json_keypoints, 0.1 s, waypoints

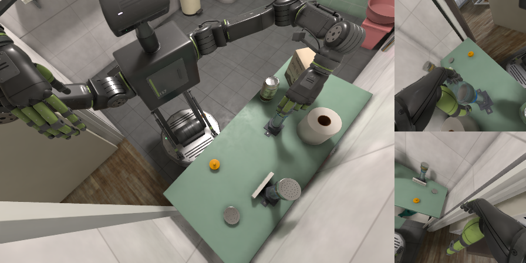R 277 -256 450, 0 0 -100, 100 0 0, 96, tips 15 -12 123, 21 106 124, 4 106 125, -13 107 122, -28 104 102. L 466 284 187, 0 0 -100, -25 97 0, 64, tips 16 -7 124, 24 -86 125, 7 -86 125, -10 -41 61, -22 -40 55. Camera 615 -92 743, -40 10 -91, 52 84 -14
{"right": {"points": [277.4, -256.3, 570.3, 219.1, -256.2, 450.5, 335.1, -256.3, 450.2], "thumb": [14.9, -12.0, 123.1], "index": [21.1, 105.6, 124.2], "middle": [3.9, 106.3, 125.3], "ring": [-12.5, 106.7, 121.6], "little": [-28.2, 104.4, 102.2]}, "left": {"points": [465.1, 284.2, 307.0, 454.9, 324.9, 186.9, 476.2, 243.1, 187.1], "thumb": [15.9, -6.8, 124.4], "index": [23.7, -86.2, 125.5], "middle": [6.6, -86.4, 125.5], "ring": [-10.0, -41.1, 61.0], "little": [-21.8, -40.2, 55.3]}}

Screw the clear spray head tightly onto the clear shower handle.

{"right": {"points": [276.6, -256.0, 570.6, 218.5, -256.0, 450.6, 334.5, -255.9, 450.5]}, "left": {"points": [464.6, 283.9, 307.7, 439.7, 317.2, 187.5, 490.3, 250.3, 187.8], "thumb": [15.8, -6.3, 124.4], "index": [23.7, -85.8, 125.5], "middle": [6.3, -87.2, 125.5], "ring": [-10.0, -39.0, 63.5], "little": [-20.9, -39.3, 58.0]}}
